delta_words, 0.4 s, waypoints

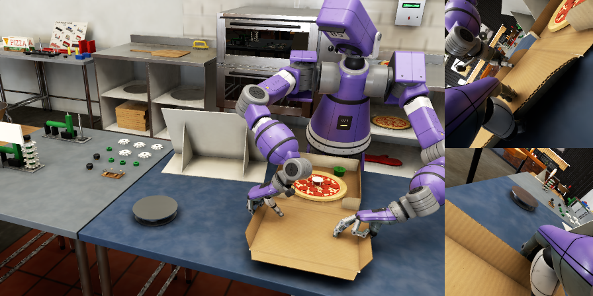R 123 723 1067, -2 100 3, -94 -3 34, 52, tips -19 -21 110, 21 45 120, 5 47 118, -10 40 66. L 415 738 961, -35 91 -20, 89 25 -39, 52, tips 19 -46 120, 22 -112 121, 4 -113 125, -10 -40 66. Base. Camera 1570, 0 41 91, 100 -1 0

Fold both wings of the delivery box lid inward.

R right 26 down 19 near 9 tipnear 4 tipright 11 close 10t500498499i499494494m501490490r500500500 L left 5 down 5 away 3 tipright 2 close 13t500491497i499496498m498495498r501500500 B500500500
